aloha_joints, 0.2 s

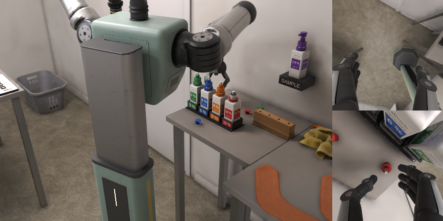R joints 101 4 -128 72 -58 22 45, 606 -51 939, -1 0 -100, -43 90 0, 48, tips 0 -33 145, 23 32 147, 0 33 146, -23 32 146. L joints -16 128 15 114 -68 31 -140, 443 428 1157, 0 0 -100, 0 -100 0, 126, tips 0 76 145, 23 -74 147, 0 -74 147, -23 -74 147. Torso joints 812. Base. Camera -917 -717 1720, 74 47 -48, 53 -85 -3
[-0.282, 2.240, 0.253, 1.985, -1.195, 0.537, -2.439, 1.00, 0.000, 0.076, 0.145, 0.023, -0.074, 0.147, 0.000, -0.074, 0.147, -0.023, -0.074, 0.147, 1.766, 0.073, -2.230, 1.251, -1.004, 0.381, 0.782, 0.38, 0.000, -0.033, 0.145, 0.023, 0.032, 0.147, 0.000, 0.033, 0.146, -0.023, 0.032, 0.146, 0.812, 0.000, 0.000, 0.000]

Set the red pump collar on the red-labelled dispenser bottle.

[-0.285, 2.236, 0.251, 1.988, -1.192, 0.531, -2.438, 1.00, 0.000, 0.076, 0.145, 0.023, -0.074, 0.147, 0.000, -0.074, 0.147, -0.023, -0.074, 0.147, 1.723, 0.077, -2.210, 1.215, -1.015, 0.347, 0.659, 0.38, 0.000, -0.033, 0.145, 0.023, 0.033, 0.146, 0.000, 0.032, 0.146, -0.023, 0.032, 0.146, 0.815, 0.000, 0.000, 0.000]
